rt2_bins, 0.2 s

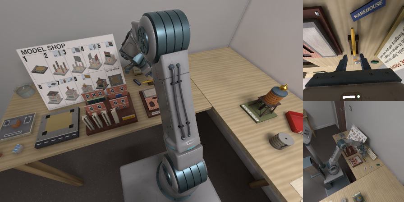R 567 -70 60, 1 -58 -82, 100 2 0, 38. Base. Head -17 51. Camera -4 127 563, 60 -19 -78, -30 -95 0

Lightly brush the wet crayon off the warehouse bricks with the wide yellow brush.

0 129 126 115 128 128 128 167 128 128 128 128 128
